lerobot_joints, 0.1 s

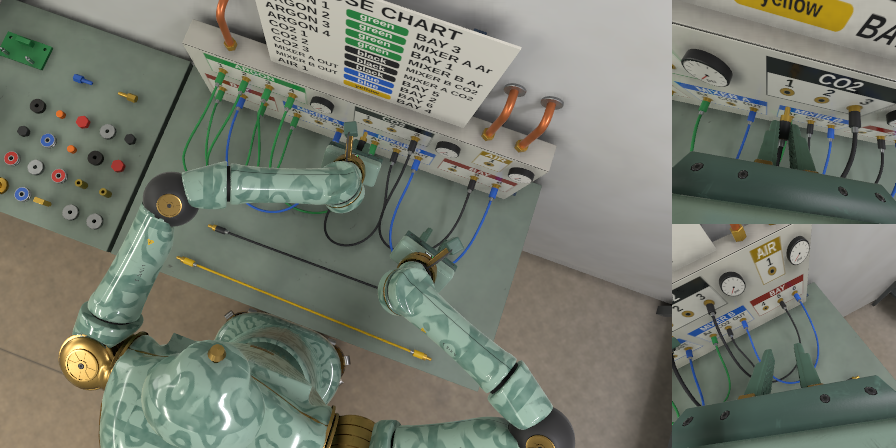R joints 146 54 -122 131 -135 94 -116, 503 -265 1079, 62 -19 -76, -29 -96 1, 29. L joints 120 -3 -109 71 -128 80 -121, 646 -57 1030, 64 1 -77, 1 -100 0, 15. Torso joints 266. Base. Camera 314 -122 2072, 15 5 -99, 35 -94 0
{"right_j1.pos": 146.2, "right_j2.pos": 53.6, "right_j3.pos": -121.6, "right_j4.pos": 130.9, "right_j5.pos": -135.2, "right_j6.pos": 94.1, "right_j7.pos": -115.9, "right_grip.pos": 26, "left_j1.pos": 119.9, "left_j2.pos": -3.3, "left_j3.pos": -109.4, "left_j4.pos": 71.1, "left_j5.pos": -127.8, "left_j6.pos": 79.7, "left_j7.pos": -121.3, "left_grip.pos": 13, "t1.pos": 265.8, "forward.pos": 0.0, "left.pos": 0.0, "turn_left.pos": 0.0}

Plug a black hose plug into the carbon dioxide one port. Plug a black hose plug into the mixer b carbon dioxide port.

{"right_j1.pos": 146.2, "right_j2.pos": 53.6, "right_j3.pos": -121.6, "right_j4.pos": 130.9, "right_j5.pos": -135.2, "right_j6.pos": 94.1, "right_j7.pos": -115.9, "right_grip.pos": 26, "left_j1.pos": 119.2, "left_j2.pos": -3.2, "left_j3.pos": -109.5, "left_j4.pos": 69.2, "left_j5.pos": -127.4, "left_j6.pos": 78.8, "left_j7.pos": -122.7, "left_grip.pos": 0, "t1.pos": 265.8, "forward.pos": 0.0, "left.pos": 0.0, "turn_left.pos": 0.0}
